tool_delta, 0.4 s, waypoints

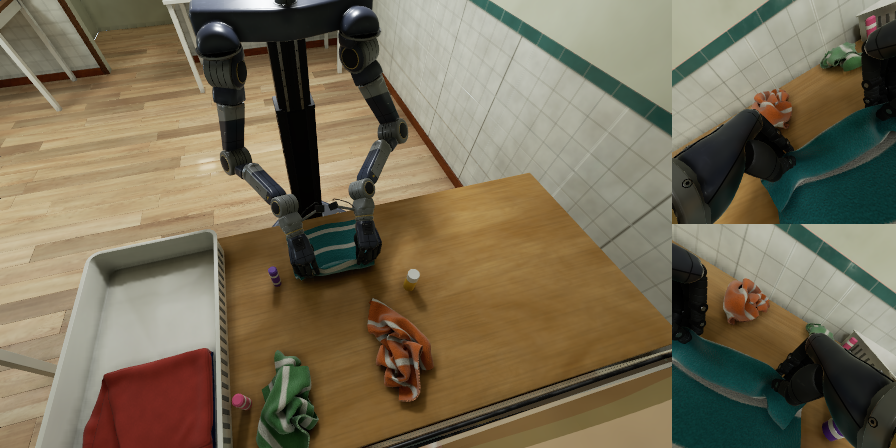R -77 877 456, 25 94 -25, 25 -31 -92, 1, tips 18 33 124, 21 49 125, 2 48 126, -13 47 122, -28 49 109. L 72 878 495, -9 94 -34, -25 31 92, 1, tips 16 -32 124, 21 -48 125, 2 -48 126, -13 -47 122, -28 -49 109. Base. Camera 1733, -1 80 59, 100 1 0

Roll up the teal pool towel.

R500500500499500500499t502531486i498481491m503491494r500501500l500500500 L500501499500500500499t503469486i498518491m503509495r500500500l500500500 B500500500
